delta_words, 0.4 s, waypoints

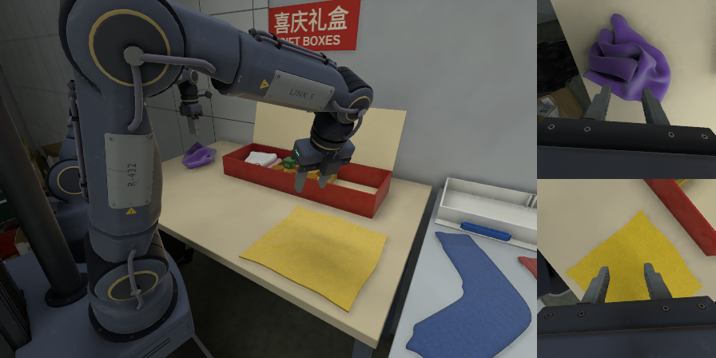R 87 273 534, -14 91 40, 94 0 34, 48. L -321 311 1113, 0 100 -1, 62 0 -79, 43. Base. Camera 433, -1 44 90, 100 3 0

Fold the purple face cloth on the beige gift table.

R right 0 L left 49 down 43 away 33 cw 6 B500500500
